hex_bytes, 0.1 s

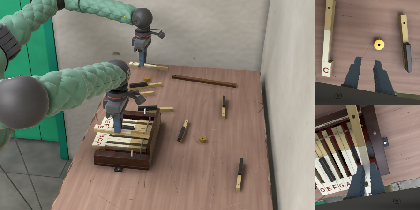R -125 890 1281, 0 100 1, -21 0 -98, 11. L -60 944 1879, 0 100 0, -26 0 -96, 25. Base. Camera 1024, 0 53 85, 100 -1 0

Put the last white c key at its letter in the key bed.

7D281B83B8018097CDF057DD6FC8217F47F880FC69800800800
